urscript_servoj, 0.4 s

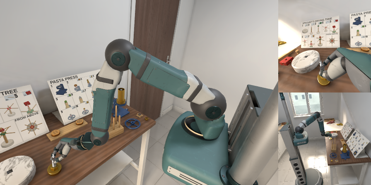R joints -25 59 114 -51 62, 579 278 942, 26 70 -67, 94 -34 0, 1, tips 13 35 123, 18 58 126, 7 44 65. Torso joints 792. Base. Camera 78 519 1528, 39 -80 -45, -88 -47 8
servoj([-0.4292, 1.0318, 1.9856, -0.8865, 1.0772])
rq_move(251)
set_thumb([0.013, 0.035, 0.123])
set_index([0.018, 0.058, 0.126])
set_middle([0.007, 0.044, 0.065])
set_torso([0.792])
set_base([0.000, 0.000, 0.0000])

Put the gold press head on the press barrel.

servoj([-0.3692, 0.9065, 2.0747, -0.8411, 1.0759])
rq_move(255)
set_thumb([0.021, 0.052, 0.117])
set_index([0.020, 0.038, 0.118])
set_middle([0.007, 0.045, 0.063])
set_base([0.000, 0.000, -0.0005])
